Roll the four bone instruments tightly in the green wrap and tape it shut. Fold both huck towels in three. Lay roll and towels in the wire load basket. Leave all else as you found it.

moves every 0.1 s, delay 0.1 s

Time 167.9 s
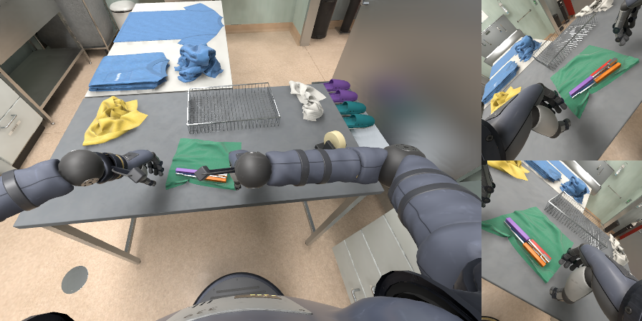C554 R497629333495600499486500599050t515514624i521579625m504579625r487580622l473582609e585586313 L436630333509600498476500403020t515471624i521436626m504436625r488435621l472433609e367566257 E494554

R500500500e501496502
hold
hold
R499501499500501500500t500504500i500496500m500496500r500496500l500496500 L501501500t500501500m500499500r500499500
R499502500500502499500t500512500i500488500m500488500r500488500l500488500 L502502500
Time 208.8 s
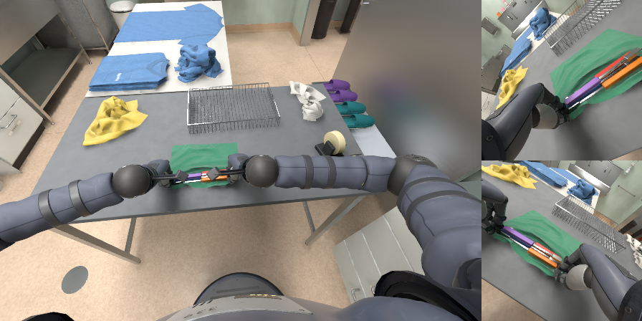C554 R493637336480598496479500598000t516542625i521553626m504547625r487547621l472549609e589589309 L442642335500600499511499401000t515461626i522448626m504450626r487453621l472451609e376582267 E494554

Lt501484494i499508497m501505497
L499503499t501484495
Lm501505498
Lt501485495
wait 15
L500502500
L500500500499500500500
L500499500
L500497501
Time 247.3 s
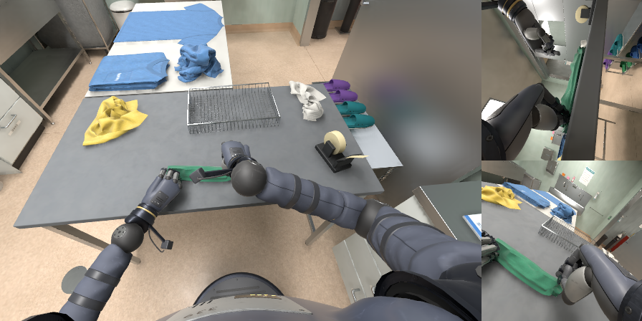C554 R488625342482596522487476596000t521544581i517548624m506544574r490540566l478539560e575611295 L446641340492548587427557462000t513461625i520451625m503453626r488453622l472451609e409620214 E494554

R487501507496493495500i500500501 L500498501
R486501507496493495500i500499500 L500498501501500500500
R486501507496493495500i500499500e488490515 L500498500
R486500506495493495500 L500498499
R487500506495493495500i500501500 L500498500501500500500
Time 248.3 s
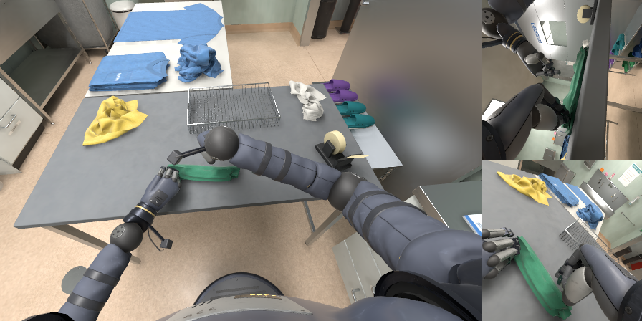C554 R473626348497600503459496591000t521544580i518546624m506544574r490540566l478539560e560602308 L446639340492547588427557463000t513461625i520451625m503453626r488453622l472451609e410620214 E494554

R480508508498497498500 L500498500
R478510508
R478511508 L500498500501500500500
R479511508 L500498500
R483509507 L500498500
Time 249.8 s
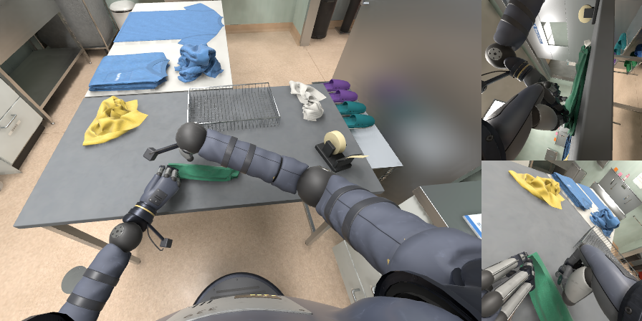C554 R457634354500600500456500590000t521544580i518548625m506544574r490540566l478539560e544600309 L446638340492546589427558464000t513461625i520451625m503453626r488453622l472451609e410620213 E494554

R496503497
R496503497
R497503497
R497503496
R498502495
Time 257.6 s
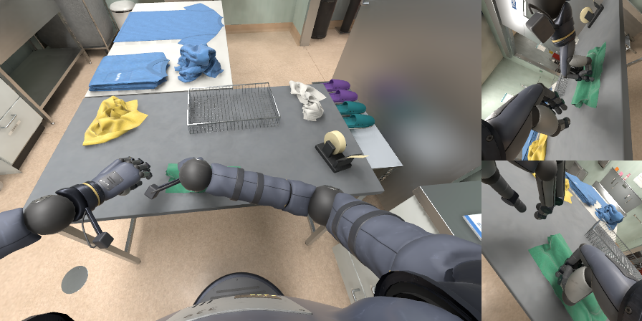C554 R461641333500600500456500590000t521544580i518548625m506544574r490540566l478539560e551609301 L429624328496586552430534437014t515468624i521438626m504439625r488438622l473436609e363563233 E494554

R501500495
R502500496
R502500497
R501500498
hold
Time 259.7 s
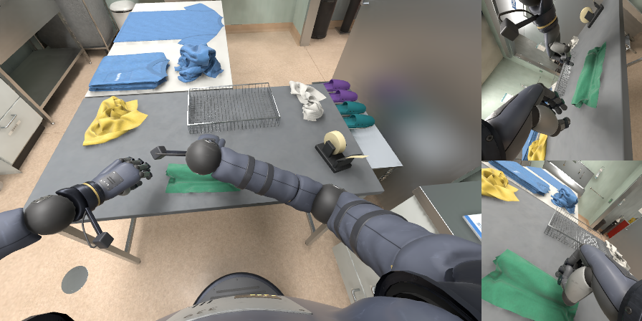C554 R473626347490599511501489599000t521544580i518548625m506544574r490540566l478539560e553608302 L429625328496586552430534437014t515468624i521438626m504439625r488438622l473436609e363563233 E494554

Rt500500502i499503501m500500501
Rt499498518i498517504m500501512r500499505l500499501
Rt496481538i500532504m499511532r500502526l501497514
Rt495458541i501548500m498541547r498529551l499510538
Rt495448525i503538498m498554538r497557549l494543546
Rt498462507i503523497m499545518r497558528l493565528
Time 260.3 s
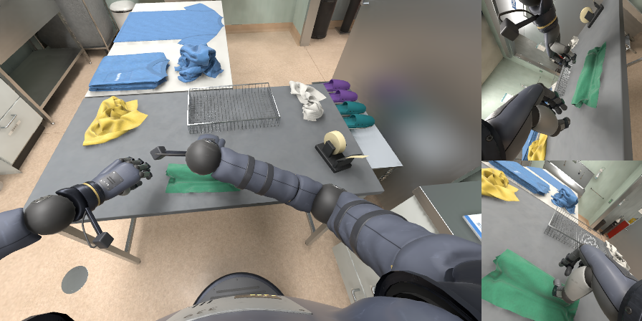C554 R473626347490599511501489599062t516508625i518593628m504578623r487564617l476548598e553608302 L429625328496586552430534437014t515468624i521438626m504439625r488438622l473436609e363563233 E494554

Rt499480498i503513497m500524502r500535507l496554505
Rm500513499r501515498l500525495
Rr501510498l500509495
hold
hold
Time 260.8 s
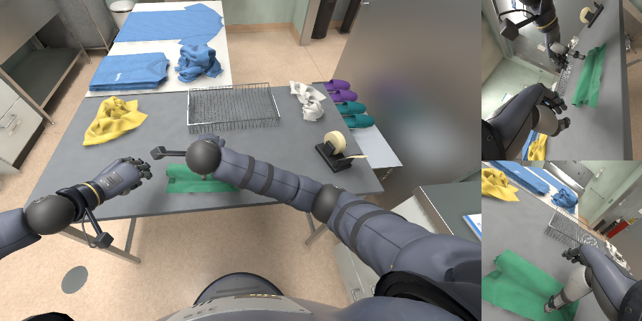C554 R473626347490599511501489599096t515488623i521603625m504606625r488605622l472602603e552608302 L429625328496586552430534437014t515468624i521438626m504439625r488438622l473436609e363563233 E494554

Rr500501500
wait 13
R500502500t500508501i500497500m500495500r500495500l501497502
R500504500499501500500t500516501i500489500m500488500r500487500l501491505
R499506500t500515501m500488500
R499507500498501500500t500511500i501492499m500488500r500488500
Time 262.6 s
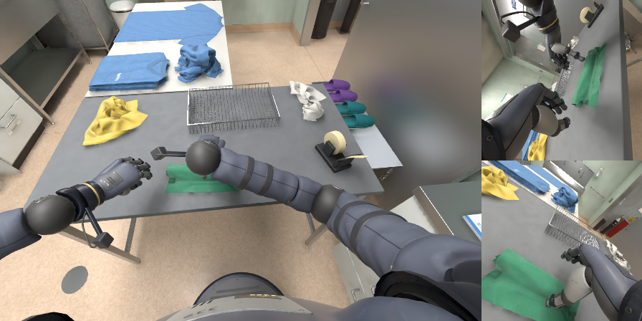C554 R473627347490599510502490600078t515502625i520593626m504596625r488596621l472597606e552609301 L429625328496586552430534437014t515468624i521438626m504439625r488438622l473436609e363563233 E494554

R499508500498501499500m500495500r500495500l500493503
R499508500498501499500i500495500m500495500r500495500l500493503
R499509500498501499500t500503500i500499500m500499500r500496500
R499509500498501499500t500509500i500496500m500498500e499499501
R499507500t500502500i500499500
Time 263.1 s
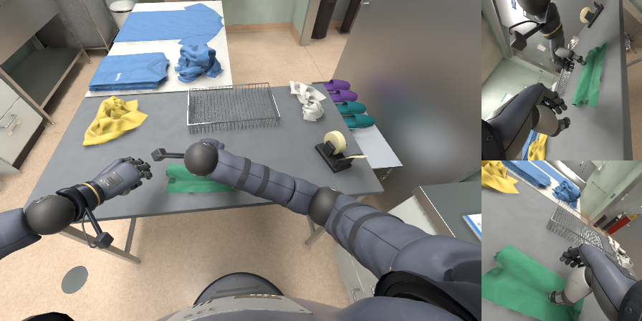C554 R472632347492600506504494600065t515509624i521589625m504589625r488588621l472589609e551609301 L429625328496586552430534437014t515468624i521438626m504439625r488438622l473436609e363563233 E494554

R500506501499501500500t500507500i500494500m500497500
R500505500498501500500t500495500i500499500
R500503500
R500502500
R500501500
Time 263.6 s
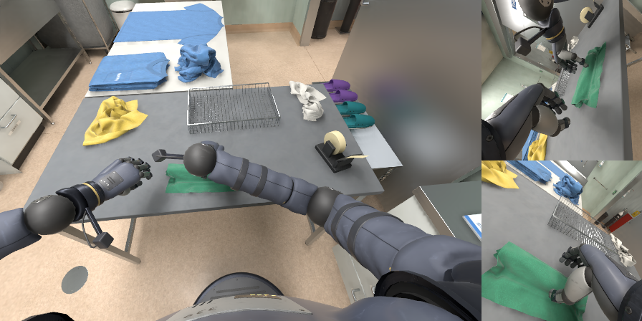C554 R472634347492600504505496600063t515508624i521586625m504586625r488587621l472589609e551609300 L429625328496586552430534437014t515468624i521438626m504439625r488438622l473436609e363563233 E494554

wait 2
R500500500
R500502500
R500504500
R500505500
R501506500
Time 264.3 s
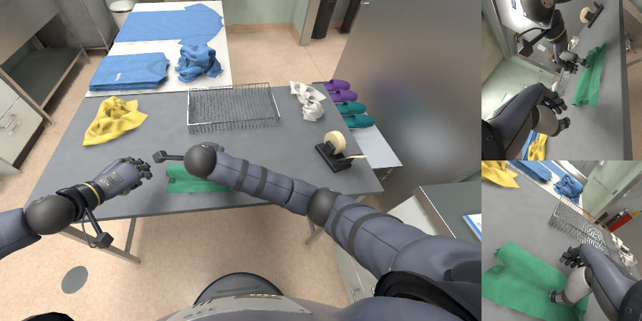C554 R472636347492600504505496600064t515507624i521586625m504586625r488587621l472589609e551610300 L429625328496586552430534437014t515468624i521438626m504439625r488438622l473436609e363563233 E494554

R501506500
R500505500
R500505500
R500506499
R500506500
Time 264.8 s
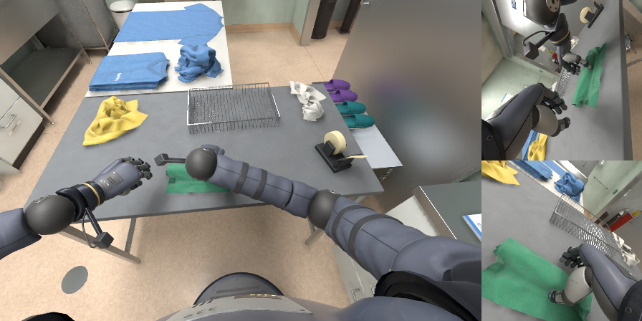C554 R472639347492600504505496600064t515507624i521586625m504586625r488587621l472589609e551610299 L429625328496586552430534437014t515468624i521438626m504439625r488438622l473436609e363563233 E494554

R500505500
R500505500l500501500
R500506500
R500505500
R500503500l500500499
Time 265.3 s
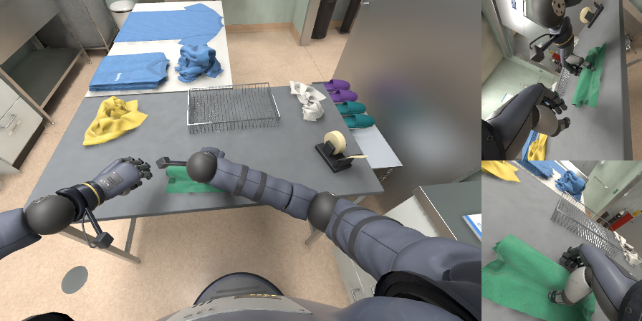C554 R472642347492600504505496600064t515507624i521586625m504586625r488587621l472589609e551611298 L429625328496586552430534437014t515468624i521438626m504439625r488438622l473436609e363563233 E494554

hold
hold
Rt500501500i500498500m500498500r500498500
Rt500505500i500495500m500495500r500495500l499500499
Ri500495500m500495500r500495500l499500499
Rt500505500i500495500m500495500r500495500l499501499
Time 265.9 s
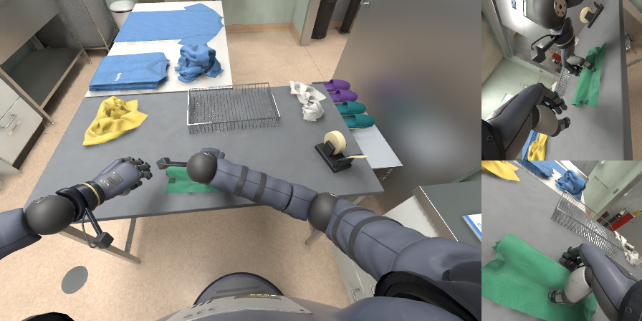C554 R472642347492600504505496600059t515510624i521583625m504583625r488584621l473584611e551611298 L429625328496586552430534437014t515468624i521438626m504439625r488438622l473436609e363563233 E494554

Rt500504500i500495500m500495500r500495500l499503498
Rt500504500i500495500m500495500r500495500l499504498
Rt500504500i500495500m500495500r500495500l499508498
Rt500504500i500495500m500495500r500495500
Rt500504500i500495500m500495500r500495500
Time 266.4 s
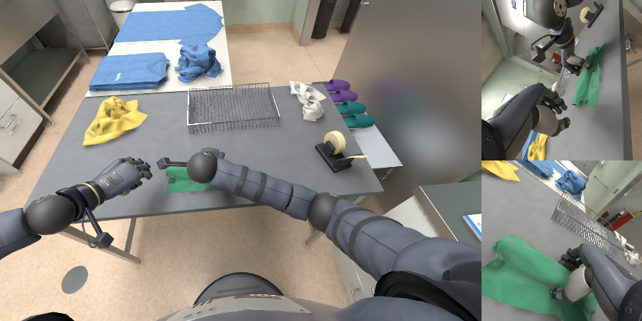C554 R472642347492600504505496600045t515515624i521576625m504576625r488577621l473586610e551611298 L429625328496586552430534437014t515468624i521438626m504439625r488438622l473436609e363563233 E494554

Rt500504500i500495500m500495500r500495500
Rt499504500i500495500m500495500r500495500
Rt499504500i500495500m500495500r500495500
Rt500505500i500494500m500495500r500495500
Ri500494500m500494500r500495500
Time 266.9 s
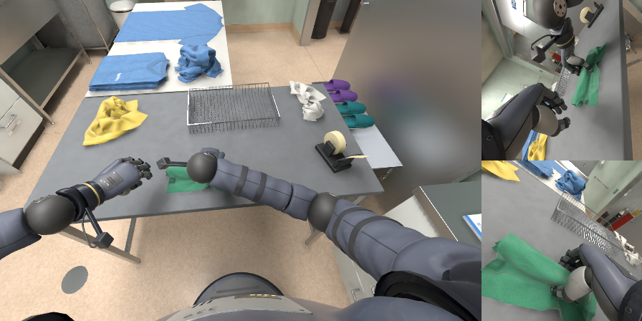C554 R472642347492600504505496600037t515518625i521570626m504570626r488569622l472590609e551611298 L429625328496586552430534437014t515468624i521438626m504439625r488438622l473436609e363563233 E494554

Rt500501499i500493499m500494499r500495500
Ri500492499m500493499r500494500
Ri500492499m500493499r500494500
R500501499t499502500i500493500m500494500r500494500
Rt499502500i500493499m500494499r500494499
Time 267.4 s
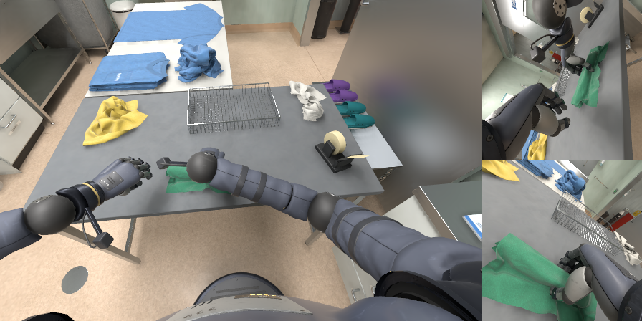C554 R472642347492600504505496600037t516513624i521565626m504564626r488563622l472590609e551611298 L429625328496586552430534437014t515468624i521438626m504439625r488438622l473436609e363563233 E494554

Ri500491499m500493499r500493499
Rt499503500i500491499m500493499r500493499
Ri500494499m500493499
Rt499504500i499498499m500493499r500494499
Rt499504500m501493499r500494499
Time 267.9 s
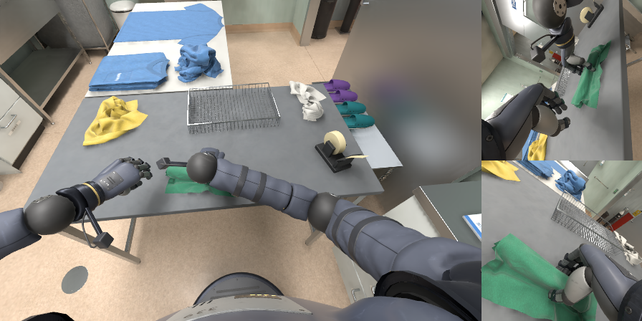C554 R472642347492600504505496600036t516508625i522559626m503558626r487557622l472590609e551611298 L429625328496586552430534437014t515468624i521438626m504439625r488438622l473436609e363563233 E494554

Rt499506500i500495499m501497499r500494499
Rt499514499i500492498m501496497
Rt500521498i500489496m500495496
Rt500524498i499488496m500494497
Rr501496498
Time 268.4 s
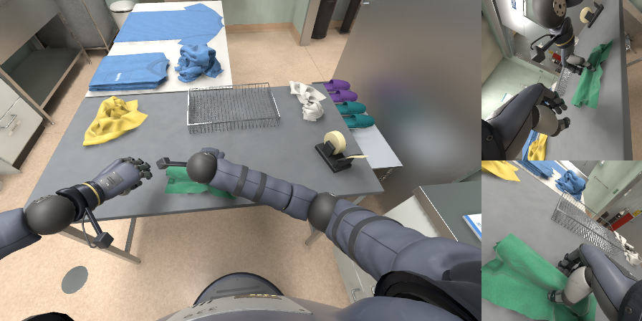C554 R472642347492600504505496600035t516507624i522558626m504556625r487554622l472590609e551611298 L429625328496586552430534437014t515468624i521438626m504439625r488438622l473436609e363563233 E494554

Rt499519498i499491497m500496499
Rt498513499i499493498m500497499r501498499
hold
Ri500493498
hold
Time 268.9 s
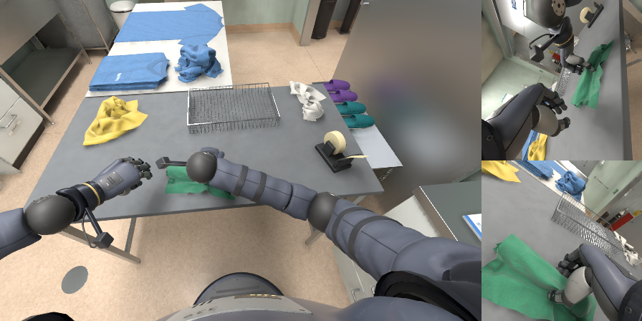C554 R472642347492600504505496600034t517507624i521557626m504555625r488553622l472590609e551611298 L429625328496586552430534437014t515468624i521438626m504439625r488438622l473436609e363563233 E494554

R501503500500500499500
hold
Rr500499499
hold
hold
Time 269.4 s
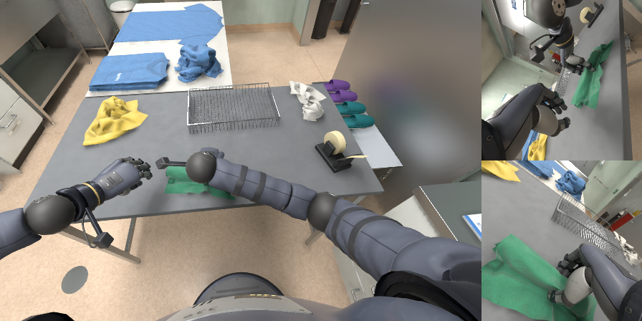C554 R472642347493600504505496600035t517506624i522557626m504555625r488554622l472590609e551611298 L429625328496586552430534437014t515468624i521438626m504439625r488438622l473436609e363563233 E494554

Rr500499500
hold
hold
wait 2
R500500500
hold
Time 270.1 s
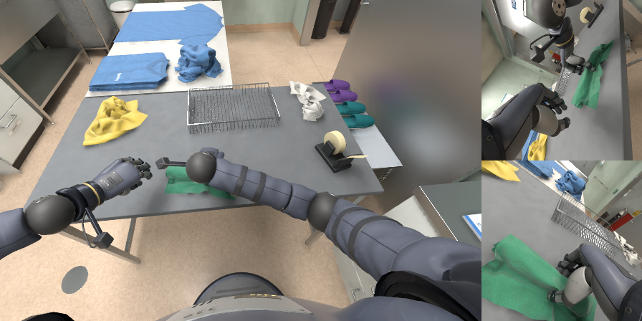C554 R472642347493600504505496600035t517506624i522557626m504555625r487554622l472590609e551611298 L429625328496586552430534438014t515468624i521438626m504439625r488438622l473436609e363563233 E494554

hold
Rr500498499
R500500500
hold
hold
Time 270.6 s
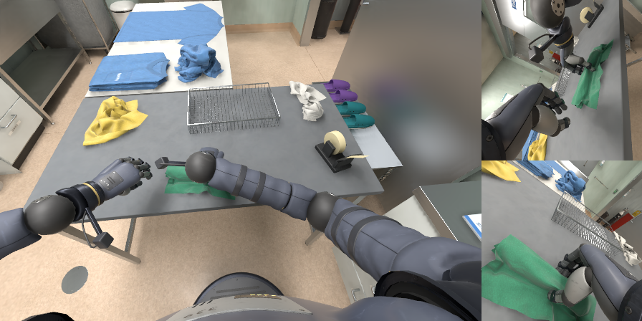C554 R471641346493600504505496600034t517507624i521556626m504555625r487554622l472590609e550611298 L429625328496586552430534437014t515468624i521438626m504439625r488438622l473436609e363563233 E494554

hold
hold
R502503501500501500500
R503505501500502501500
R503505501500503501500
R502504501500503500500
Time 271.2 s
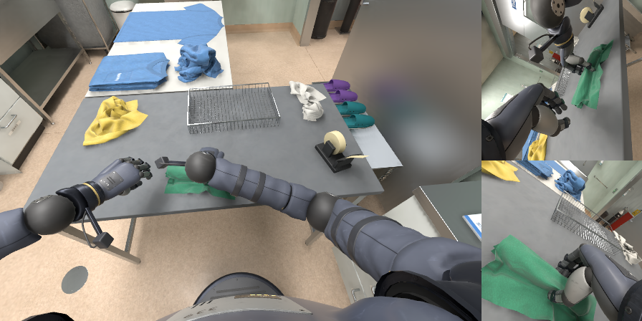C554 R472642347492600504506496600034t517507624i522556626m504555625r487554622l472590609e551612298 L429625328496586552430534438014t515468624i521438626m504439625r488438622l473436609e363563233 E494554

R502504501500504500500
R502503500500504500500
R502503500499504501500
R502503500499504501500r501498499
R502503501500504500500
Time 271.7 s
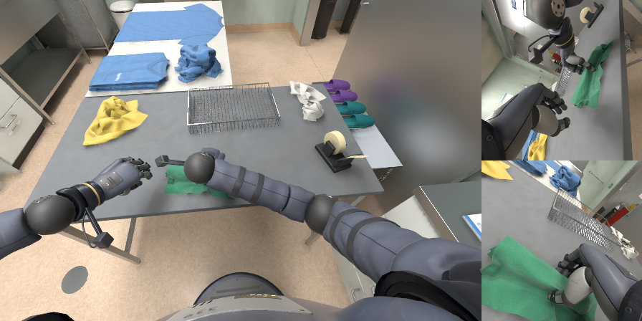C554 R472642346491599504513497599034t516506624i521556626m504555625r487555622l472590609e549612297 L429625328496586552430534437014t515468624i521438626m504439625r488438622l473436609e363563233 E494554

R502503501500504500500
R502503500500504501500r500498499
R502503500500504501500t500516500
R502503500500504500500t500517500i499493498m501496499
R502503500499505500500t500519499
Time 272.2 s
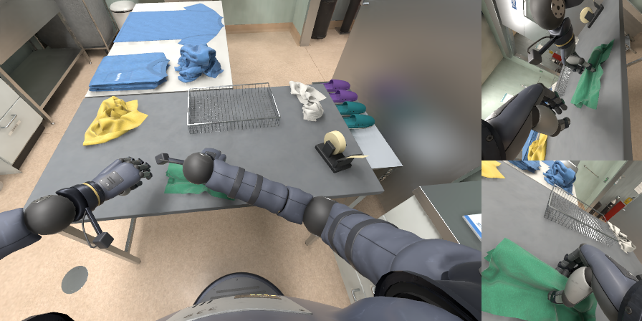C554 R472642346490599505519497598035t516506624i521556626m504555625r487556622l472590609e548613296 L429625328496586552430534438014t515468624i521438626m504439625r488438622l473436609e363563233 E494554

R502503501499505501500t500520498i499492497
R502503501500504501500t500521498i499491497m500495498
R502503500500504500500t501522498
R502504500500503500500t500519499i500493497m500496498
R502504500500503500500t500515500i500494498m500497499r500498499
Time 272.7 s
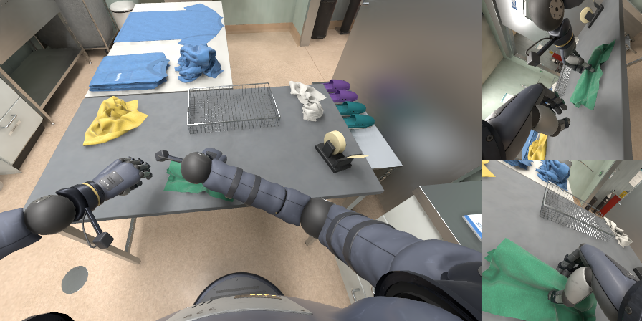C554 R473642346489599505526498597034t516506624i521555626m504555626r487556622l472590609e547613295 L429625328496586552430534438014t515468624i521438626m504439625r488438622l473436609e363563233 E494554

hold
hold
Rt500517500m500496499
Rt500518499i499492497
Rt500519499
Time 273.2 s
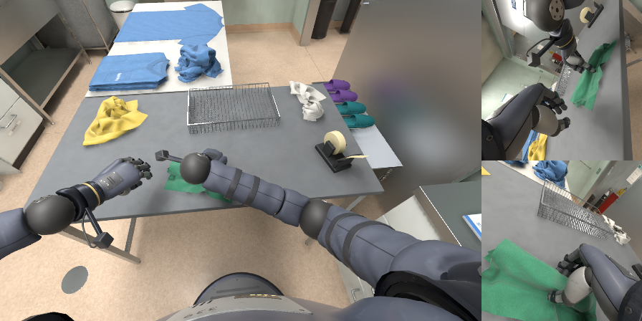C554 R473642346489599505528498596035t516506625i521556626m504555626r487555622l472590609e546613295 L429625328496586552430534437014t515468624i521438626m504439625r488438622l473436609e363563233 E494554

Rt500520499i499491497m501495498
Rt500521498i499490496
Rt500523498
Rt500524498i499489496m500494497
Rt500525497
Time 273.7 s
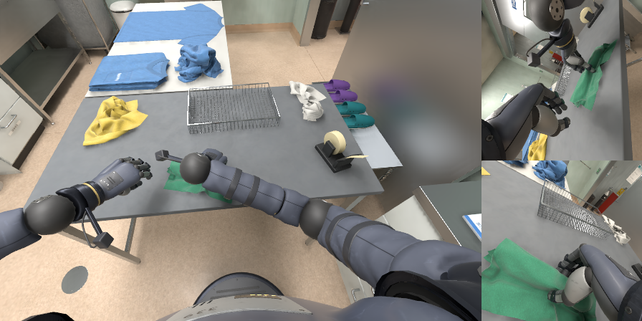C554 R473642346489599505528499596035t516506625i521556626m504556626r487555622l472590609e546613295 L429625328496586552430534438014t515468624i521438626m504439625r488438622l473436609e363563233 E494554

Rt500526497i499488496
hold
Rt500520498i500491497m501495498
Rt499514499i500494498m500496499r500499500
R501504501499501500500
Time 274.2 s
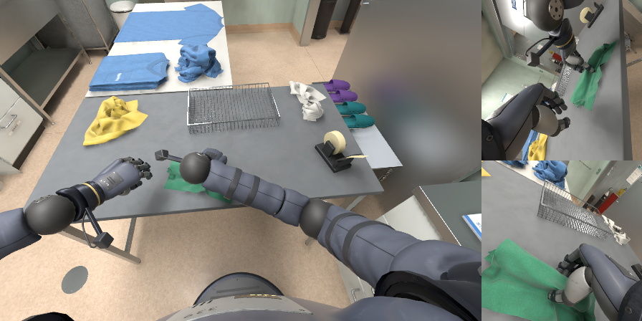C554 R473642346489599505528498596034t516507624i521556626m504555626r487555622l472590609e546613295 L429625328496585552430534438014t515468624i521438626m504439625r488438622l473436609e363563233 E494554

hold
R501502501500502500500t500516499i500493497
R501501501499503501500t500518499i500492497r500498499
R501501501499503501500t500519499m501495498
R501500501499503501500t500520499i499491497
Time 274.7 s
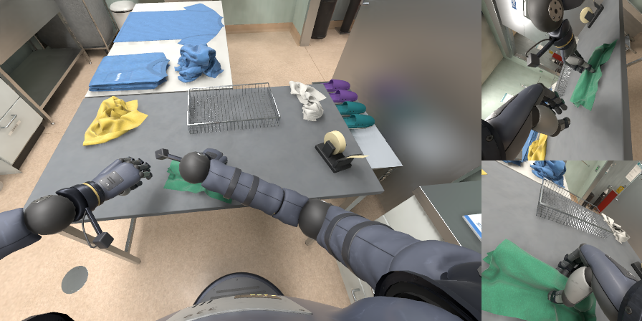C554 R473642346488599504531500595035t516506624i521556626m503555626r487555622l472590609e545613295 L429625328496586552430534437014t515468624i521438626m504439625r488438622l473436609e363563233 E494554

R502500501499504500500t500521499i499490497
R502500501499504500500
R501500501499504501500t500515499i499493498m500496498r501499500
R501500501499504501500e500497504
R501499501499504501500
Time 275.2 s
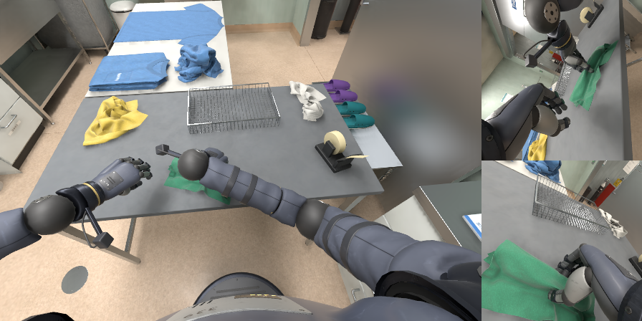C554 R473641346487599503537503593034t516507624i521556626m504555626r488555622l472590609e544613295 L429625328496586552430534438014t515468624i521438626m504439625r488438622l473436609e363563233 E494554

R501499502499503501500e501495507
R501499501499503500500e501495507
R501500501499504500500e499496504
R501500501499504501500e498498501
R501499501498503501500m501496499
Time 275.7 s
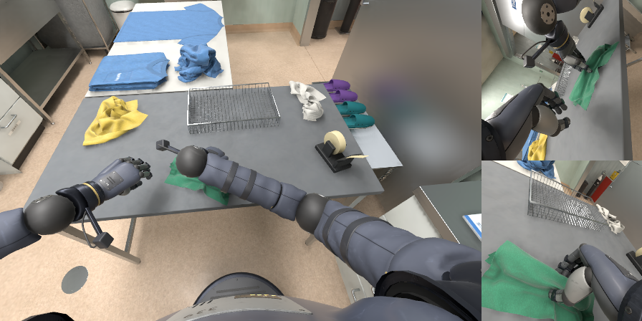C554 R473641347486599502543505590031t515509624i521555626m504555626r488555622l472590609e544611297 L429625328496586552430534437014t515468624i521438626m504439625r488438622l473436609e363563233 E494554

R501499501498503501500e499497505
R500499500499504501500t500513500i500494498m500495499e500495507
R501500501499504500500i500494498
R501500501499503500500t500511499i500494498m500495498e501495505
R501500500499502501500t500512499i500494498m500495498e502495506
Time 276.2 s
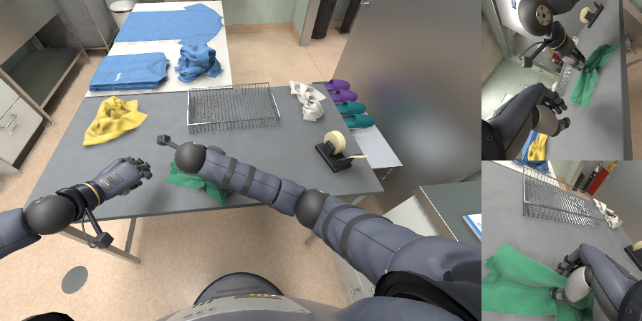C554 R474640347485599500549508587025t515513625i521552625m504553626r488554622l472590609e543609300 L429624328496586552430534438014t515468624i521438626m504439625r488438622l473436609e363563233 E494554

R501500500499502501500i500494499e502495506
Rm500495499e501496505
Rt500510499i499495499m501495499
Ri499495498m501495499
R500502500t500511499i499495498m501494498
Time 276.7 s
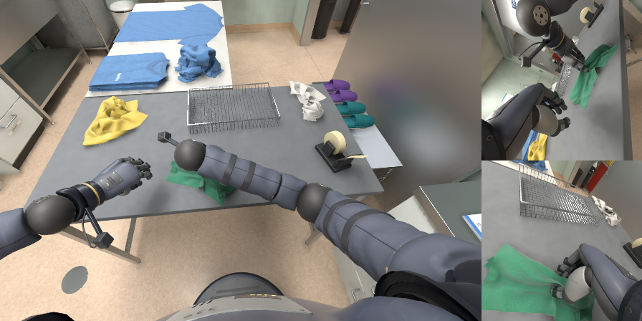C554 R474639347483599499551509586018t515517625i521548625m504551626r488554622l472590609e544607302 L429625328496586552430534437014t515468624i521438626m504439625r488438622l473436609e363563233 E494554

hold
Ri500497499
Rt500512498m500495498
hold
hold
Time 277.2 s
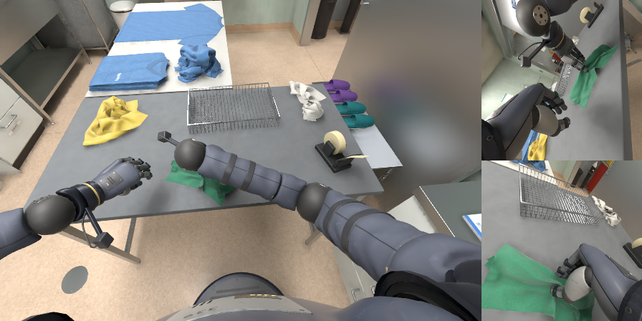C554 R474639347483599499551509586015t515517625i521545624m504550626r488554622l472590609e544607302 L429625328496586552430534438014t515468624i521438626m504439625r488438622l473436609e363563233 E494554

hold
hold
hold
hold
hold
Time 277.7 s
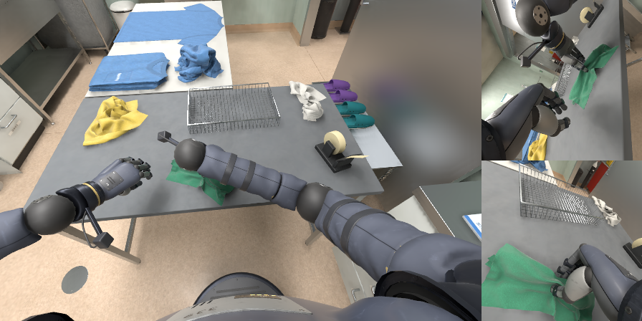C554 R474639347483599499551509586014t515518624i521545624m504550626r488554622l472590609e544607302 L429625328496586552430534438014t515468624i521438626m504439625r488438622l473436609e363563233 E494554

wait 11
R500503500500499499500
R499503501501496498500
R498503503501493498500
R498503504501492498500
R498503504501492497500
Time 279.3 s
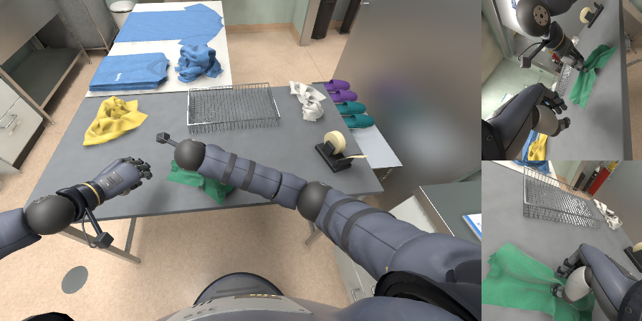C554 R473639348485599499545508589014t515518624i521545624m504549626r488554622l472590609e545606303 L429625328496586552430534438014t515468624i521438626m504439625r488438622l473436609e363563233 E494554

R497503504501491497500
R497503504501491498500t500511499
R497504504501491498500t500512499i500497499m501495498
R498504505501491497500t500509499i500498499
R498504505502491497500
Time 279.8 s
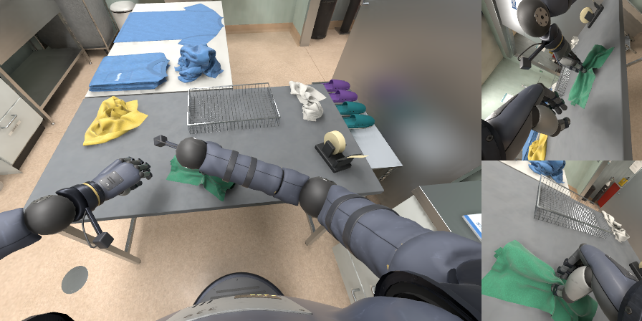C554 R472638350489599499532505595011t515520624i521545624m504548626r488554622l472590609e546605305 L429624328495585552430534438014t515468624i521438626m504439625r488438622l473436609e363563234 E494554

R497505504502491497500t500510498
R497505504501491498500m500498499
R498505504501491498500e505495505
R498505505502491497500
R498505504502491497500
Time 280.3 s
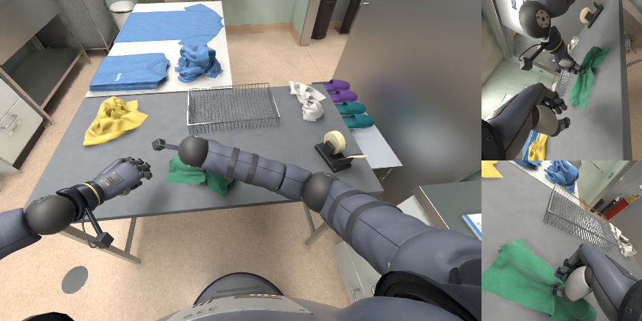C554 R471638352493600499517502599010t516519624i521544623m504546625r488554622l472590609e547602308 L429625328495585552430534438014t515468624i521438626m504439625r488438622l473436609e363563234 E494554

R498505504501492498500t500511499
R498505503501494499500
R499505502501496499500
hold
R500505501
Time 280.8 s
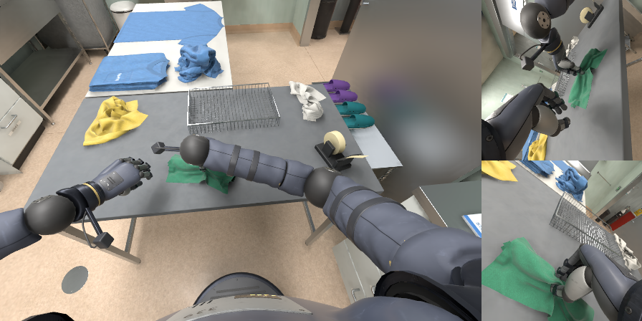C554 R469638354496600500505500600011t516519625i521544623m504546625r488554622l472590609e548601309 L429625328496585552430534438014t515468624i521438626m504439625r488438622l473436609e363563234 E494554

hold
hold
hold
R500501501500500500500
hold
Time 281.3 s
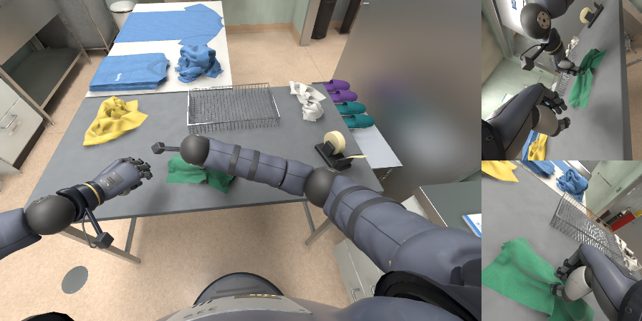C554 R469638354496600500505500600011t516519625i521544623m504546625r488554622l472590609e548601309 L429625328496585552430534438014t515468624i521438626m504439625r488438622l473436609e363563234 E494554

hold
hold
hold
R500500500500500500500
hold
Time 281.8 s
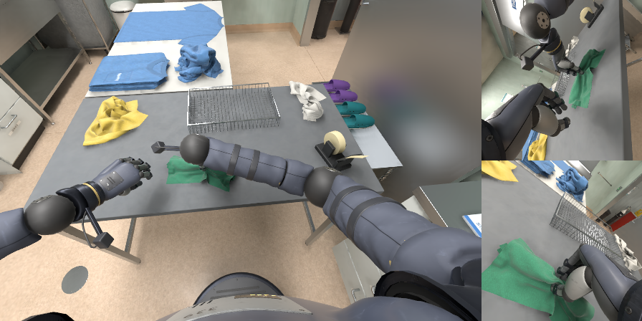C554 R470638354496600499505501600010t516520625i521544623m504546625r488554622l472590609e548600309 L429625328496586552430534438014t515468624i521438626m504439625r488438622l473436609e363563233 E494554

hold
Rt500510498
hold
R500503500501499500500t500508499i500504501m499504500r499503500l500496501
R500505500501499499500t499505500i500510502m499513501r500507500l501489502
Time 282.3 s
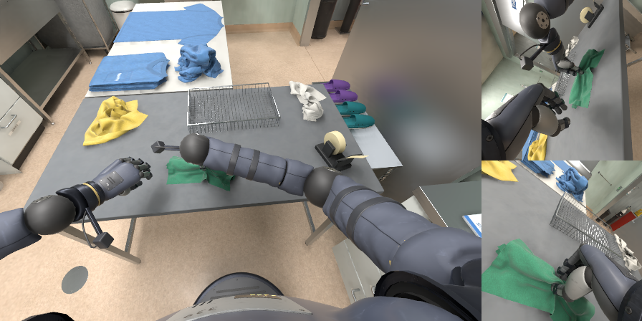C554 R470638354496600499505501600009t516521625i521545624m504546625r488554622l472590609e548600309 L429625328496586552430534437014t515468624i521438626m504439625r488438622l473436609e363563233 E494554

R501505499t500503500i500521503m500517501r500511500l502484500
Ri500523502m500518500l501490500
Rt500502499i500521498m500512499r500509500l499495499
Ri500509498l499497499
Rt500501500i500502499
